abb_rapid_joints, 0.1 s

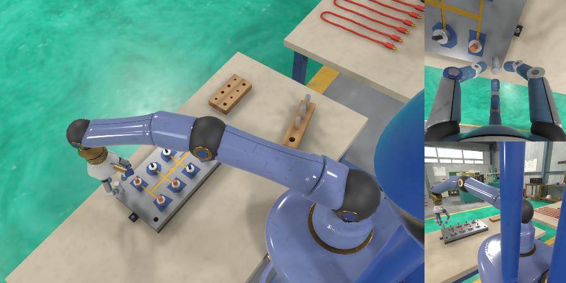R joints -21 65 11 41 -10 75 -47, 636 270 948, -2 0 -100, 26 97 -1, 35, tips 0 -26 147, 23 13 146, -22 13 146. Torso joints 586. Base. Camera -5 428 1965, 41 -36 -84, -76 -64 -10
MoveAbsJ [-21.0,65.4,11.5,41.2,-10.3,75.3,-46.6], vmax, fine, tool0;
g_MoveTo 35.3;
Set_thumb [0.0,-25.7,146.5];
Set_index [22.8,13.1,146.4];
Set_middle [-21.5,12.6,146.4];
Set_torso [585.6];
Set_base [0.0,0.0,0.0];

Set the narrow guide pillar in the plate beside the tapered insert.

MoveAbsJ [-20.8,63.7,11.4,41.0,-10.1,77.7,-46.3], vmax, fine, tool0;
g_MoveTo 38.5;
Set_thumb [0.0,-26.9,146.5];
Set_index [23.6,13.7,146.4];
Set_middle [-23.3,13.9,146.5];
